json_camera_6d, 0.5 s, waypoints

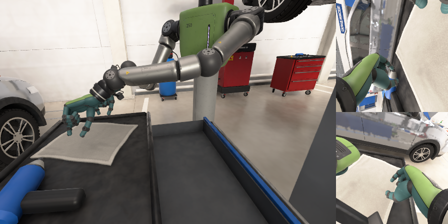R -287 1 679, -4 100 2, -99 -5 14, 18, tips 15 23 124, 15 70 125, 6 44 74, -10 40 66, -21 39 60. L -311 69 516, -11 96 -24, 99 8 -14, 19, tips 15 -23 124, 15 -71 126, 6 -43 74, -10 -40 66, -22 -39 60. Camera 1163, -4 -92 -40
{"right": {"position": [-0.287, 0.001, 0.679], "rotation": [-0.144, 0.016, -0.990, -0.989, -0.046, 0.143], "gripper": 0.018, "thumb": [0.015, 0.023, 0.124], "index": [0.015, 0.070, 0.125], "middle": [0.006, 0.044, 0.074], "ring": [-0.010, 0.040, 0.066], "little": [-0.021, 0.039, 0.060]}, "left": {"position": [-0.311, 0.069, 0.516], "rotation": [0.120, 0.252, 0.960, 0.987, 0.076, -0.143], "gripper": 0.019, "thumb": [0.015, -0.023, 0.124], "index": [0.015, -0.071, 0.126], "middle": [0.006, -0.043, 0.074], "ring": [-0.010, -0.040, 0.066], "little": [-0.022, -0.039, 0.060]}}

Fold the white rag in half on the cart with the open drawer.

{"right": {"position": [-0.296, 0.048, 0.696], "rotation": [-0.154, 0.016, -0.988, -0.987, -0.047, 0.153], "gripper": 0.018, "thumb": [0.015, 0.023, 0.124], "index": [0.015, 0.070, 0.126], "middle": [0.007, 0.044, 0.074], "ring": [-0.010, 0.040, 0.065], "little": [-0.021, 0.039, 0.059]}, "left": {"position": [-0.325, 0.117, 0.545], "rotation": [0.153, 0.259, 0.954, 0.981, 0.080, -0.179], "gripper": 0.019, "thumb": [0.015, -0.023, 0.125], "index": [0.016, -0.070, 0.125], "middle": [0.006, -0.043, 0.075], "ring": [-0.010, -0.040, 0.066], "little": [-0.021, -0.039, 0.060]}}
